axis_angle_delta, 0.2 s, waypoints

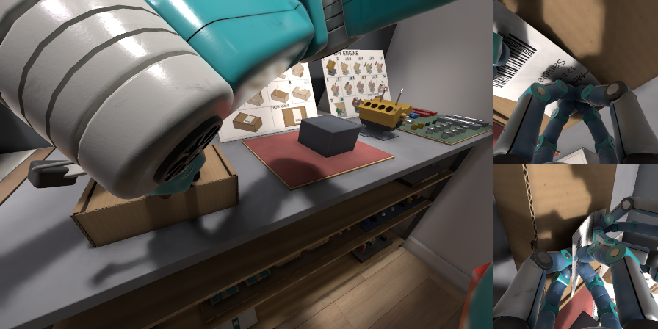R 407 -94 95, 75 -17 -64, 30 -78 56, 4, tips 0 -7 123, 12 0 120, 0 11 120, -8 0 123. L 486 -105 78, 1 -6 -100, 19 98 -6, 0, tips 0 7 119, 7 0 119, 0 -7 120, -7 0 119. Base. Head -35 31. Camera 148 -51 247, 70 -50 -52, -58 -81 0

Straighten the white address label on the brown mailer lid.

right position: 0.1 -0.1 0.0; rotation: 0.46 0.77 0.45 0.4; gripper: 1.9; thumb: 0.0 -0.9 0.1; index: 0.5 0.0 0.2; middle: 0.0 0.5 0.2; ring: -1.0 0.0 0.1
left position: -0.1 0.1 -1.5; rotation: 0.15 0.98 0.14 0.8; gripper: 0.0; thumb: 0.0 -0.2 0.0; index: -0.6 0.0 -0.3; middle: 0.0 0.7 -0.3; ring: 0.6 0.0 -0.3
base: 0.0 0.0 0.0
head: 0.2 0.0
